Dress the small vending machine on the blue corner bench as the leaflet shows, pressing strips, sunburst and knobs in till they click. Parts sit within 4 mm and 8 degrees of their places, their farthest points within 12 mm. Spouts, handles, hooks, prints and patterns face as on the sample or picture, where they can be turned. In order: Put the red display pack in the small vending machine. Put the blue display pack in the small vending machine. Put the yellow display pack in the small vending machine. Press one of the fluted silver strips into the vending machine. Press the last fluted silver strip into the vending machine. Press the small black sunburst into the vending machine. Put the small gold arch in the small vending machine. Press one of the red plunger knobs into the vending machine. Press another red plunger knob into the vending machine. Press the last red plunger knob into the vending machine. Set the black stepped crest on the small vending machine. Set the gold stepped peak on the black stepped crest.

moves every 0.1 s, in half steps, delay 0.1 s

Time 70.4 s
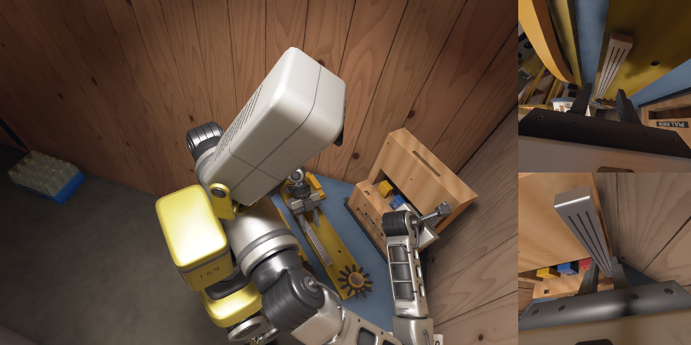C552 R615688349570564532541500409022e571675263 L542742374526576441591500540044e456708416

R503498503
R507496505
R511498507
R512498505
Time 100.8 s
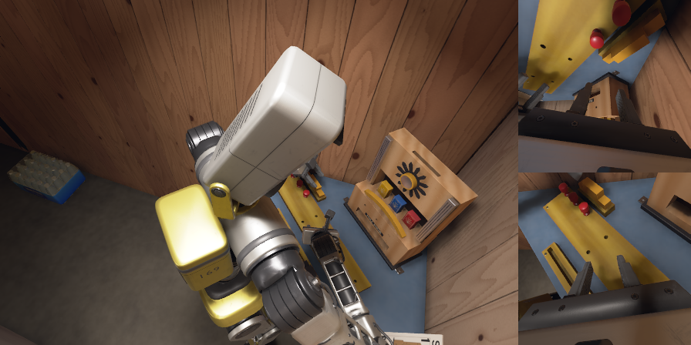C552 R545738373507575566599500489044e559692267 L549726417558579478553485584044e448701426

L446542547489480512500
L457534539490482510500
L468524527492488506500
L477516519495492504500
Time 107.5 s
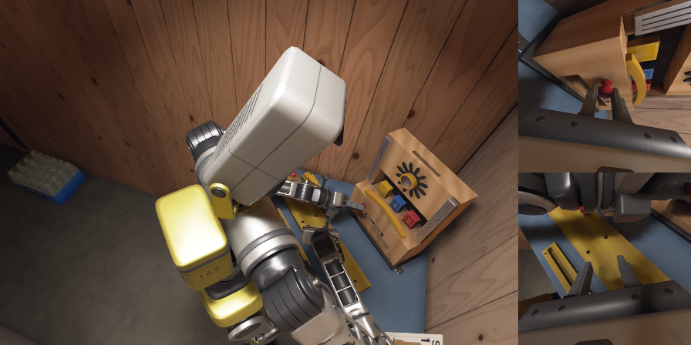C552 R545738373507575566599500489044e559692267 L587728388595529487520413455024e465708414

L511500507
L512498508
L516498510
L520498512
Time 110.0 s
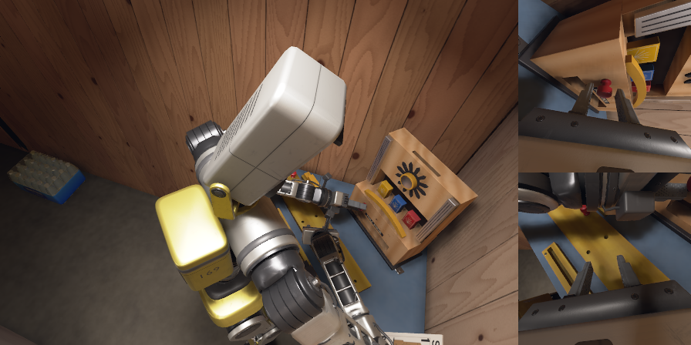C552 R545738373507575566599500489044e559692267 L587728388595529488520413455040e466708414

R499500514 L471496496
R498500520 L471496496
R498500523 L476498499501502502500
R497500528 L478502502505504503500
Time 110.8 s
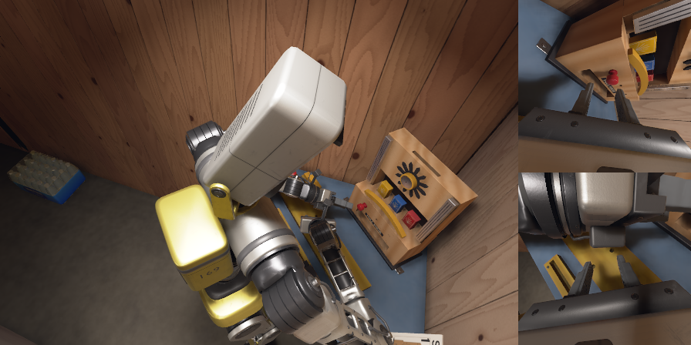C552 R544738385507575566599500490044e559694277 L575729391592535484521419446040e457704423

R495500548 L434520565525518521500
R495500548 L430518569528514524500
R495500548 L428514570530510524500
R495500548 L428510570531508521500
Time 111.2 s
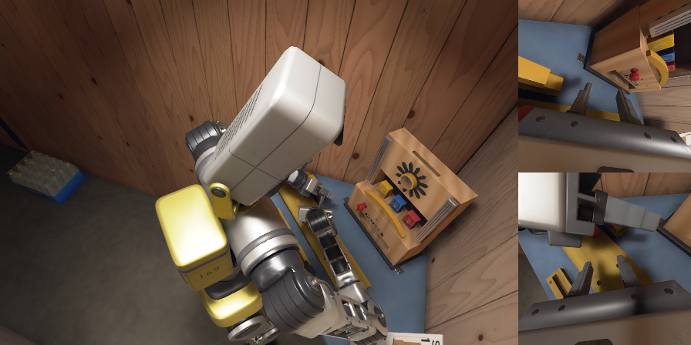C552 R543738395507575566599500490044e559696287 L561733405583552482526435429044e453687443

R497498547e487506544 L428508570531504521500
R497500544 L430508569533500522500
R496502539 L433506566534498519500
R497500537 L437504565535498518500
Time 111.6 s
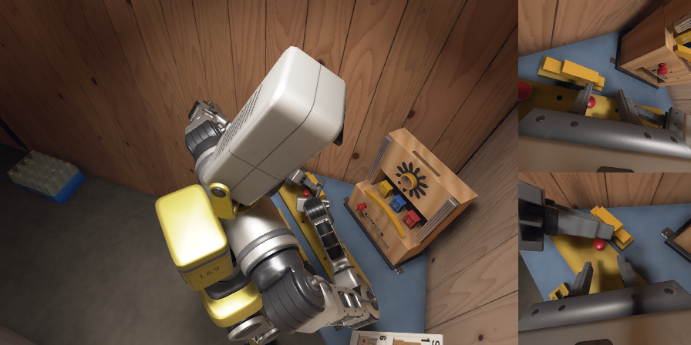C552 R543738404507575566599500490044e557697297 L546734420574567495532458415044e446672452

R497498531 L441506564534496516500
R497498528 L447508562536494515500
R499500524 L455512555533496512500
R500500518 L464512548529496510500
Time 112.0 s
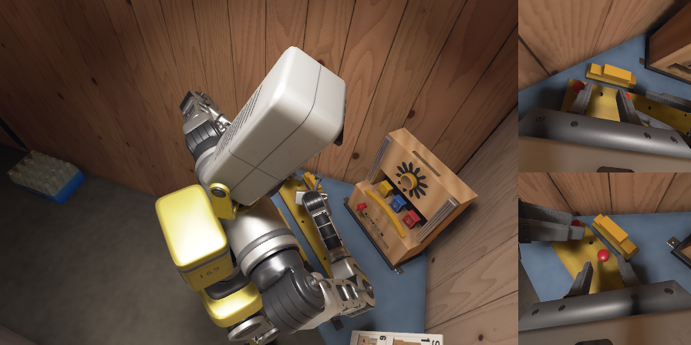C552 R542738412507575566599500489044e555696305 L532736434565574517539487409044e439663454

R499500511 L475512536522496508500
R499500508 L485510523515498506500
L493506511
hold
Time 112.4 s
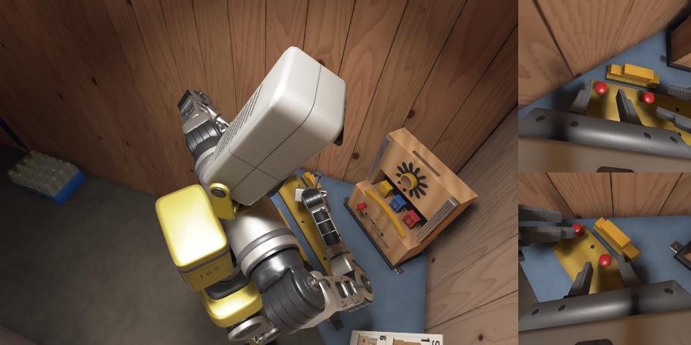C552 R542738414507575566599500490044e555696307 L529738440561574527540500408044e438663454

hold
hold
R499512506
R500524510
R500532516
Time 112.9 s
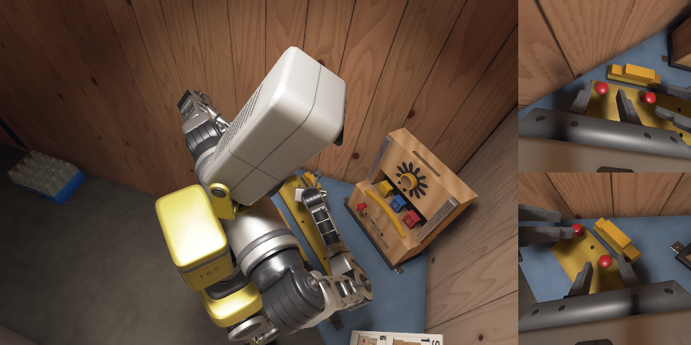C552 R542740414507575566599500489044e554696307 L529738440561574527540500408044e438663454

R500536516
R500530513
R500522510502498499460
R502512506502500499460
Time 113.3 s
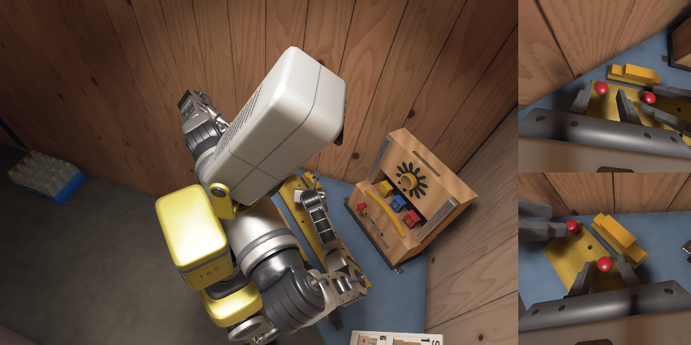C552 R542746417507575566599500490044e552696310 L529738440561574527540500408044e438663454

R500506503500500500467
hold
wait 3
R500490500
R500478500
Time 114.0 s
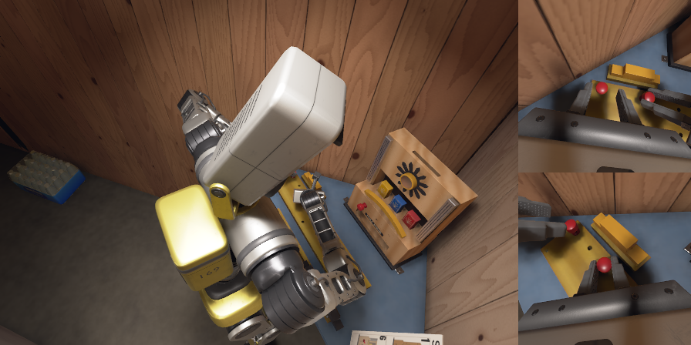C552 R542747418507574567600500490024e551697311 L529738440561574527540500408044e438663454

R501468502
R502472499
R503480497501498494500
R509486495500498487500
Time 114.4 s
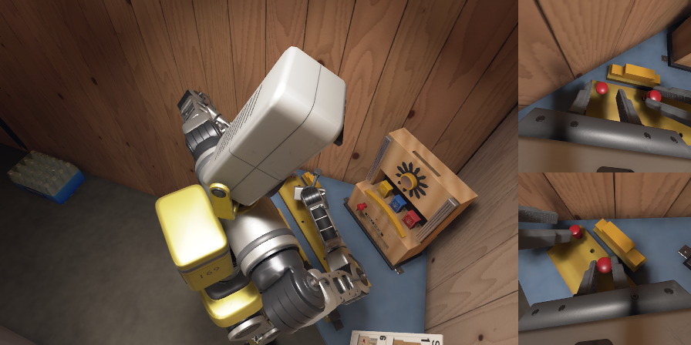C552 R542742418507574566600500490024e553695311 L529738440561574527540499408044e438663454

R517490489499496477500
R522492482499494470500
R526492476498494466500
R528492474496494464500
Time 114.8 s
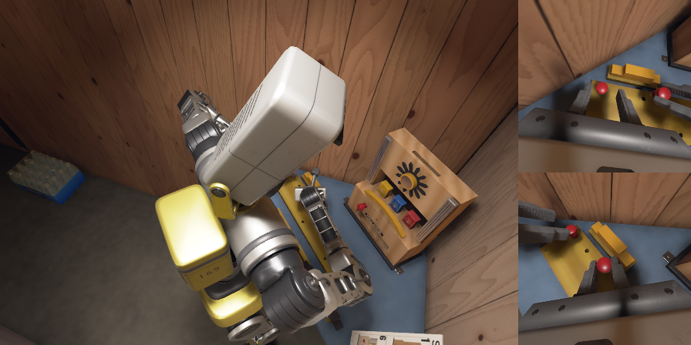C552 R545740416516573566599485493024e555694309 L529738440561574527540499408044e438663454

R530494470498494463500
R530494470498494463500
R532494466498494463500
R532492466501492463500
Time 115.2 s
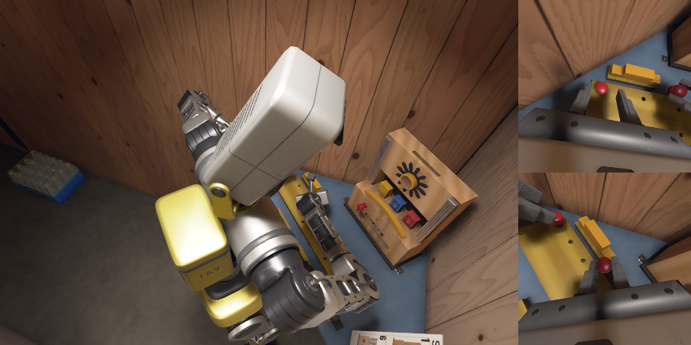C552 R551738410532568566591459498024e558694305 L529738440561574527540499408044e438663454

R533494462501490463500
R534494459501490463500
R534492456500488466500
R534492454500486466500
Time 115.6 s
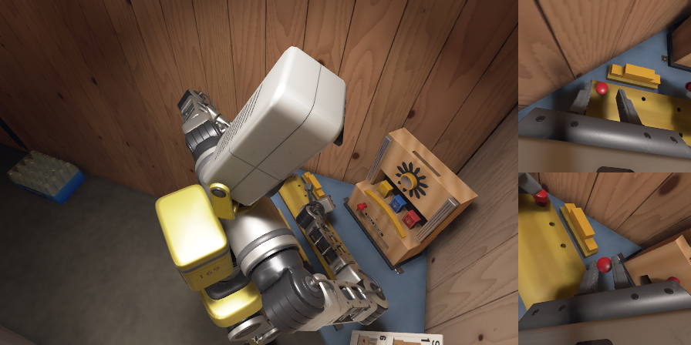C552 R558737402545557569577436503024e561693298 L529738440561574527540499408044e438663454

R537492454500484466500
R538492455499482467500
R540490457500480469500
R541490458497480468500
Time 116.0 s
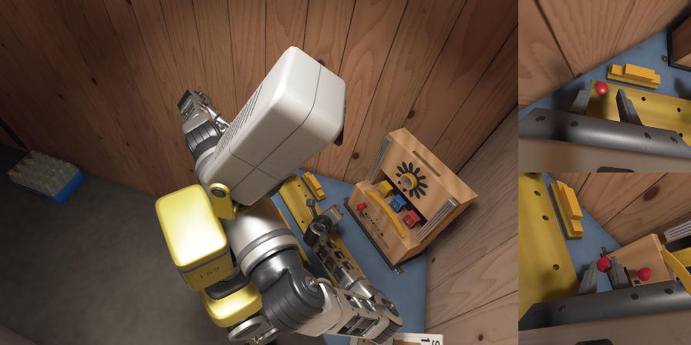C552 R566735392549545575558419511024e566689287 L529738440561574527540499408044e438663454

R539490462497482468500
R539488465499482467500
R540488467499482467500
R541488468498484466500
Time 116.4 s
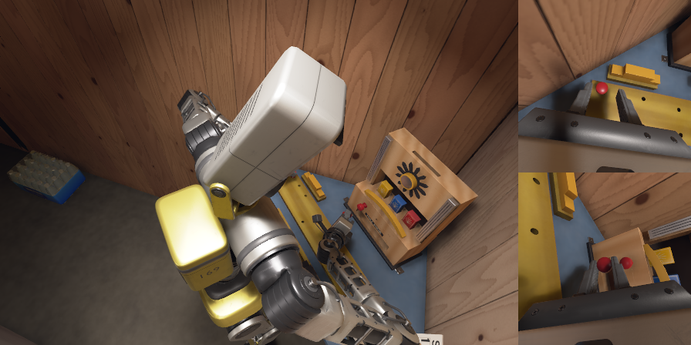C552 R575732383547533582532407519024e570682275 L529738440561574527540499408044e438663454

R540490470498484466500
R537490472497484468500
R536490475499486470500
R532490479497488471500
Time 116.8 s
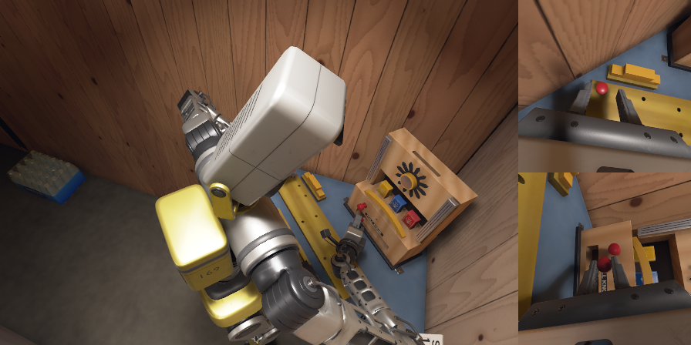C552 R583730377545525586509403523024e571679269 L529738440561574527540499408044e438663454

R523492484498490478500
R517494489500494484500
R509498495
hold
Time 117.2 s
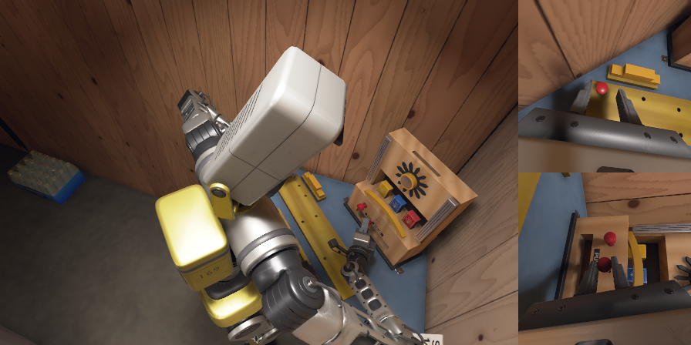C552 R588728374542518589491403524024e571677266 L529738440561574527540500408044e438663454

R500500500500500500500
hold
hold
R506498501
R508496501502498499500
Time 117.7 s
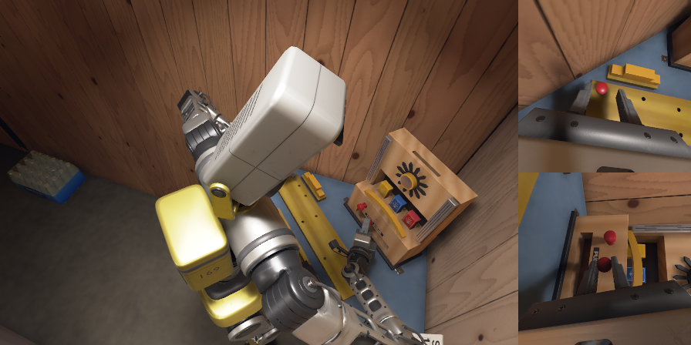C552 R588728373542518589490403524024e571677266 L529738440561574527540500408044e438663454

R513496503
R511498504
R509500505
R509500505
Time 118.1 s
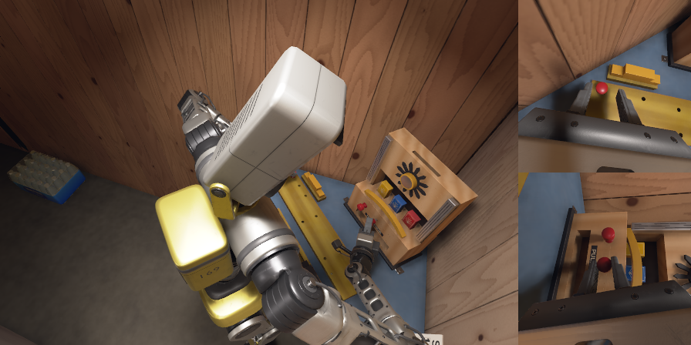C552 R591728374541517590489403523024e571676266 L529738440561574527540500408044e438663454

R512500505
R512500505
R509500505
R509500505
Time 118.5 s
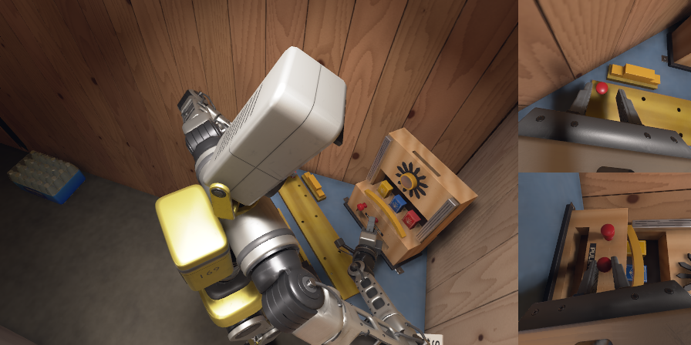C552 R593728375541517590489403523024e572676267 L529738440561574527540500408044e438663454

R514500507
R518500509 L501502502
R522500511
R527500511
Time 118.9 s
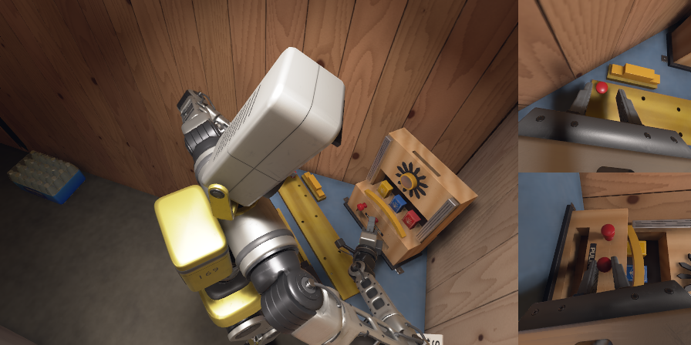C552 R593728375540517590489403523024e572676267 L528738440562574527540500408044e438663454

R531500513
R536500515
R540498517
hold
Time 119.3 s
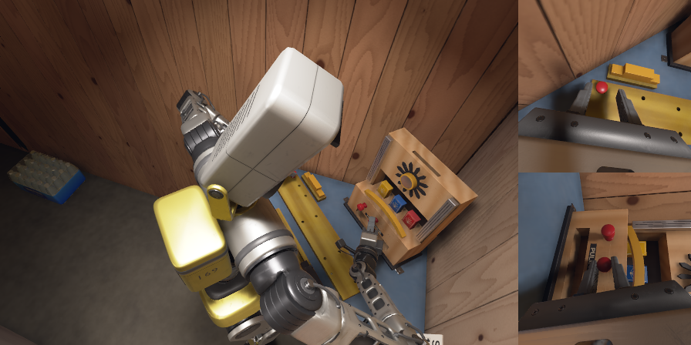C552 R593728375539517591489403523024e572676267 L528738439562574527540500408044e438663454

R504504502500500500500
R503502503500504500500
hold
hold
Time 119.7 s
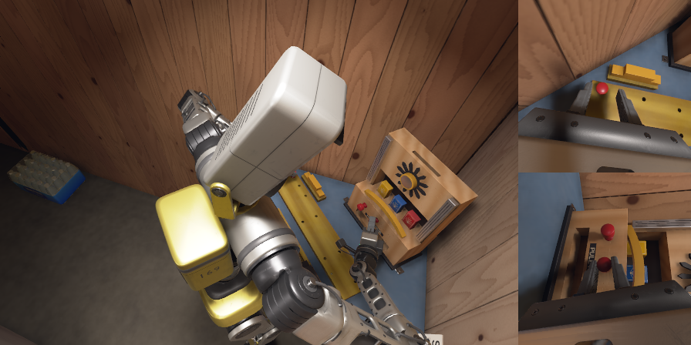C552 R593728375539517590489403523024e572676267 L529738440561574527540500408044e438663454

hold
hold
R503500503499504498500 L504512505
R500500503499504498516 L509524508
R498500501 L513536510
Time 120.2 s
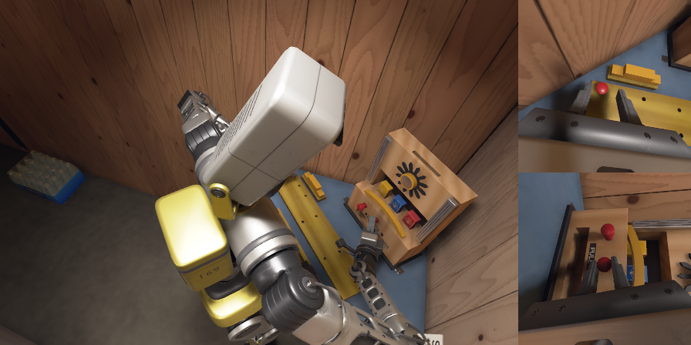C552 R593728375540517590489403524024e572676267 L529740440561574527540500408044e439664453

L515538508
L512532505
L508522504500500500460
L505512503500500500460
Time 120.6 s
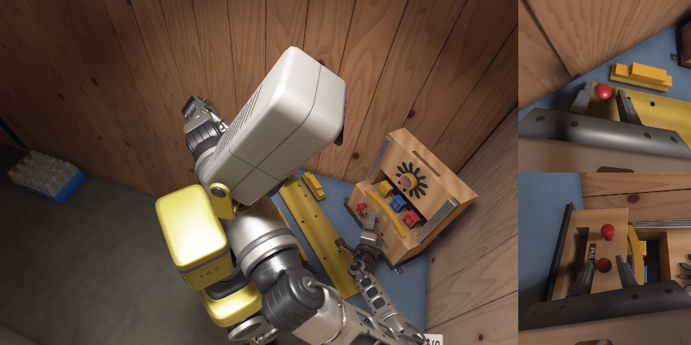C552 R593728375541517590489404524040e572676267 L532746442561574527540499409044e441669452

L501506502500498500474
hold
hold
R490498490 L500500500
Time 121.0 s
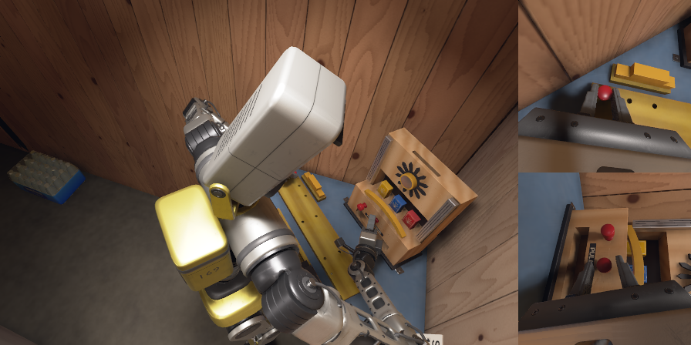C552 R593728375541517589489404524040e572676267 L533747442562574527541499409024e442670452

R478498479 L500494500
R473498473501502502500 L500484500
R476496474503504503500 L498476501
R482498476505510509500 L498478501
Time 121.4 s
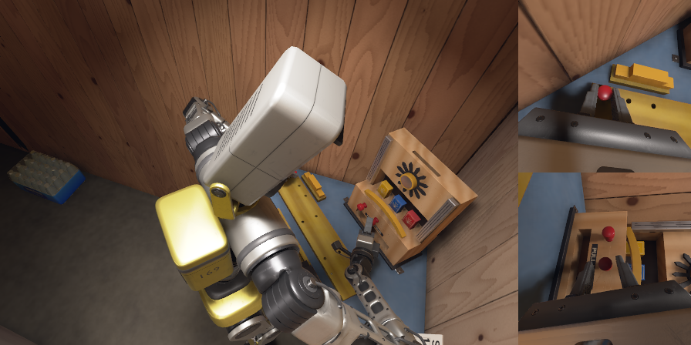C552 R589727372542517589490403524040e571676264 L533746442561574527541499409024e442669452

R491500479508516516500 L501482502
R495502481512522521500 L503484500503502500500
R496502477513528523500 L503488497504504499500
R498502476512528524500 L503492495506504498500
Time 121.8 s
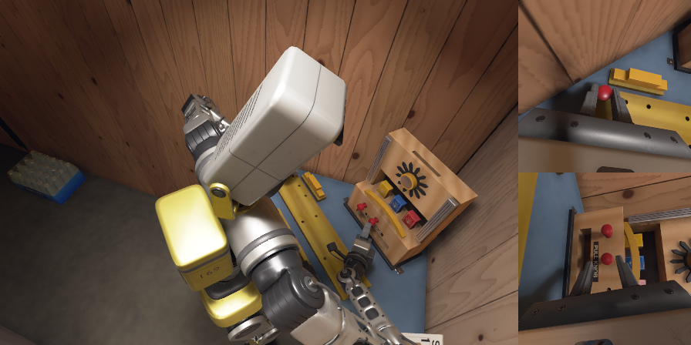C552 R587727367549517585502402519040e568678260 L533742442561574527541500409024e441666453

R498502476512528524500 L505492491507506499500
R500504474512528524500 L510492484510508500500
R498504476513528525500 L515492480512510498500
R499504477513528525500 L516492476514512499500
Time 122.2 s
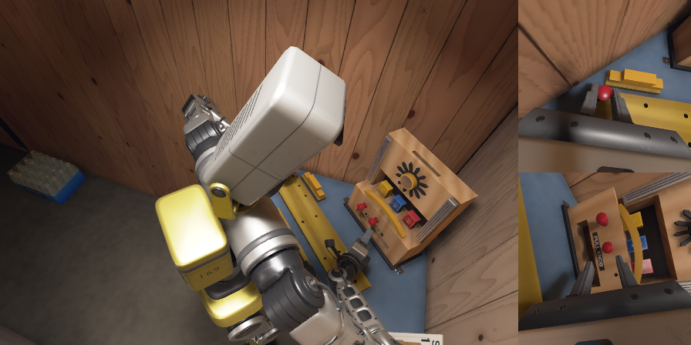C552 R586728362563520575523403507040e565681259 L534740440563572529537505407024e441667453

R498504476512528524500 L518492472516514497500
R498504476512530524500 L520492468517514499500
R498502476512530524500e493510504 L520492465517514499500
R496502477513528525500 L522492464516514497500
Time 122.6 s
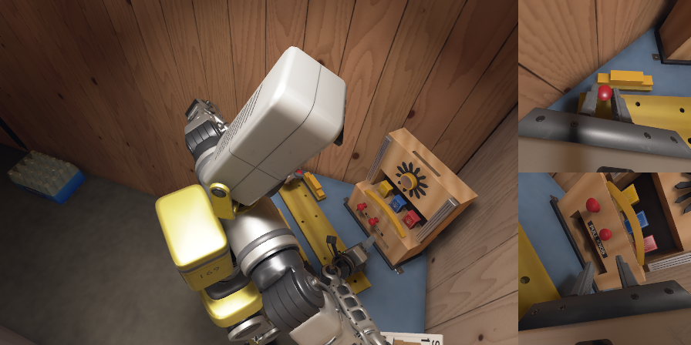C552 R586729356573526563540409492040e562684258 L538738435567568530528515405024e444672451

R496504477513528525506 L522492464517512496500
R496504477512528524500 L522492461519512498500
R498502476512528524500 L522492461517512499500
R497502474512528524500 L524492460517514499500
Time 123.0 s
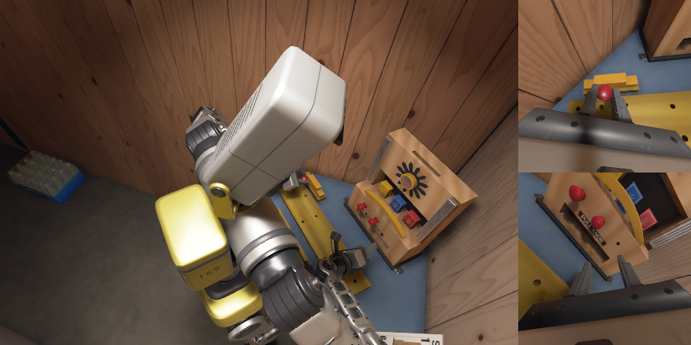C552 R585729351579535550553419474046e560686258 L542736427571563532519527406024e448678449

R495502475512528524500 L524494460519514498500
R494504477513528525500 L522494458517512496500
R495502478513528525500 L524494457516512497500
R495502475510528525500 L523494455517512499500
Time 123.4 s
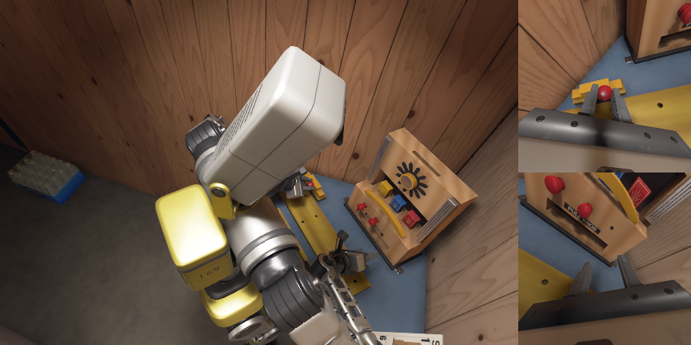C552 R584730346581546537559433455046e558688258 L547735418575557533511539409024e453684445

R495500478510528525500 L524492454519512498500
R494502477513528525500 L524492454517512496500
R492502478513528525500 L526492453516512494500
R492500478512528524500 L526494453517512496500
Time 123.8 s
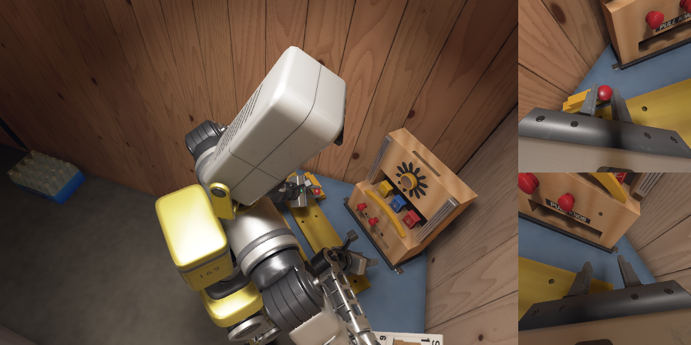C552 R583730340576560524559451436046e556689257 L553733407580550533503552415024e461692439

R492500481512528524500 L524492451519512495500
R491500479512528527500 L524492451518514493500
R491500479512528527500 L526492450516514494500
R491500479513528525500 L526494450516512494500
